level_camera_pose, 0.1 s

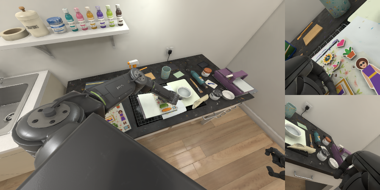R 493 461 9, 7 95 29, 24 -30 92, 22, tips 14 15 90, 14 63 92, 6 37 62, -8 34 55, -18 33 50. L 171 677 427, 0 100 0, 32 0 -95, 0, tips 15 -34 89, 17 -43 90, 5 -36 61, -9 -34 55, -18 -33 49. Base. Head 31 54. Camera 695, 0 81 58, 100 0 0
R623615252507595529524470592022t500500500i500500500m500500500r500500500l500500500 L543669357500600500532500405000t500500500i500500500m500500500r500500500l500500500 B500500500 E500500

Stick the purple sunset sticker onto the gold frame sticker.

R623615253507596529524470592023 L543667357500600500531500405000t501494498i501505497m500500498r500500497l501500498
